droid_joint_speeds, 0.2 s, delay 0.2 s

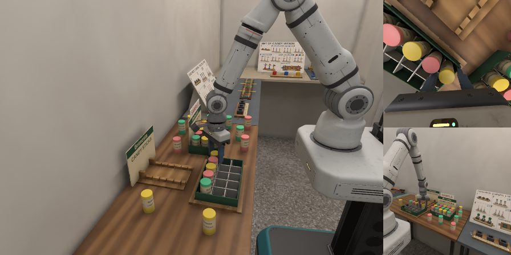R joints -7 32 124 0 24 -32, 489 50 62, 0 0 -100, 63 -78 0, 50. Torso joints 539. Base. Camera 441 801 569, 16 -88 -45, -99 -16 -4

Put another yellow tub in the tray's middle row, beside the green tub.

[-0.14, -0.27, -0.05, 0.00, 0.32, 0.14, 0.55, 0.000, 0.000, 0.000, 0.00]
